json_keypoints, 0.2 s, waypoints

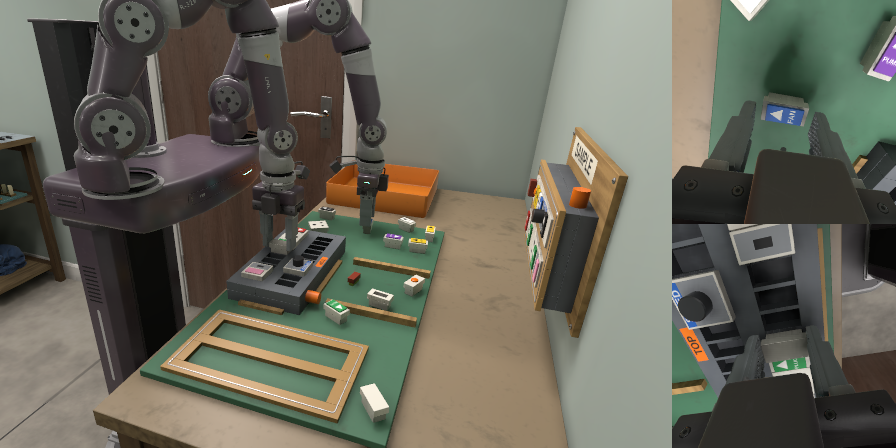R 261 0 79, 0 -1 -100, -100 0 0, 44. L 384 265 54, 0 0 -100, 11 -99 0, 55. Base. Camera 630 -747 481, -28 87 -40, 95 32 3
{"right": {"points": [261.3, 1.1, 199.1, 292.7, 0.4, 79.0, 228.9, 0.4, 79.3]}, "left": {"points": [384.6, 265.5, 173.6, 388.1, 228.0, 53.7, 380.0, 302.4, 53.5]}, "base": [0.0, 0.0, 0.000]}

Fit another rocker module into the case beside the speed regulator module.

{"right": {"points": [261.2, 1.4, 188.5, 287.7, 0.7, 68.4, 233.9, 0.6, 68.6]}, "left": {"points": [384.4, 265.6, 165.6, 388.1, 228.2, 45.7, 379.9, 302.6, 45.6]}, "base": [0.1, 0.0, 0.000]}
